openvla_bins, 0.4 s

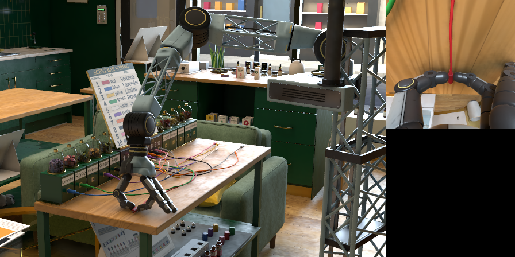R -186 264 1928, -4 100 -3, 94 3 -34, 9, tips 0 -16 156, 30 121 160, 0 16 160, -30 124 157. Base. Camera 1569, 2 -98 -22

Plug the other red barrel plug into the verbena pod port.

128 128 129 128 128 128 8 128 131 128 128 128 128 128 125 128 128 128 128 128 128 128
